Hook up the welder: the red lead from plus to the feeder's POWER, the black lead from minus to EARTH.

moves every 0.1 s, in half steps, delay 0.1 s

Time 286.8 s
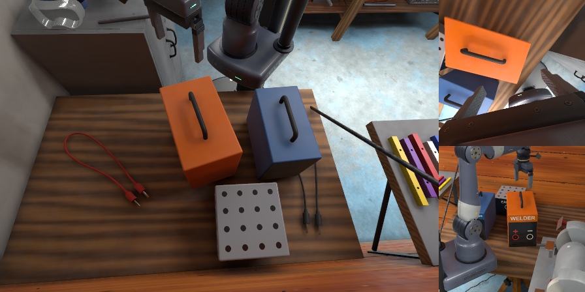C566 R477587350500600500420500561110e518518425

hold
B499495505
B497482517
R498498504 B495467532
B494457541
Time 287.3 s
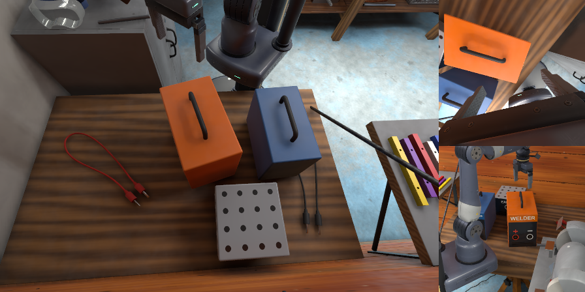C566 R478587352500600500418500558110e516518427

B494457540
R500500500 B495468530
B497484516
hold
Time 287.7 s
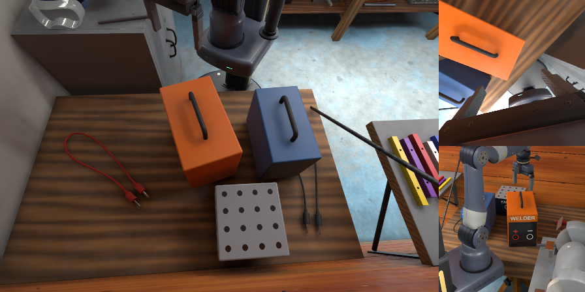C566 R476586359500600499413500549110e507518437

hold
hold
hold
R492508493500498500500
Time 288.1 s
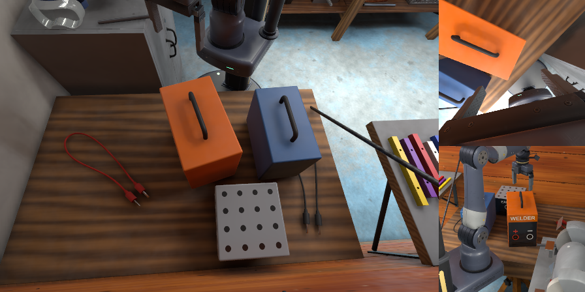C566 R477587358500600500413500549110e506518438

R482522481497496500500
R467540462494492499500
R456556448494488499460
R450568437493482501460
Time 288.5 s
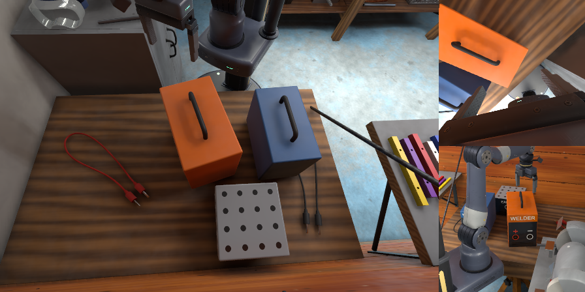C566 R472593352500600497411502545110e504519433

R448574431490478500460
R448574429487474500460
R450574430484470500460
R454572432483468501460
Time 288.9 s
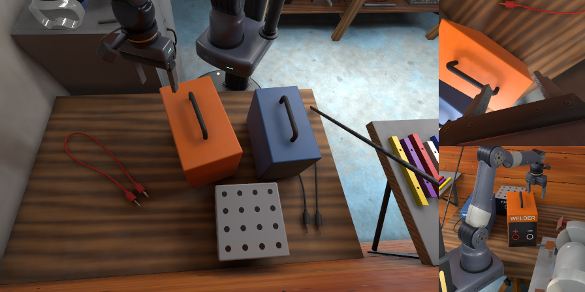C566 R460609337502600490404504529079e496524418

R455570431483466501460
R458570431481462502466
R459566433480462501500
R460564434480462501500
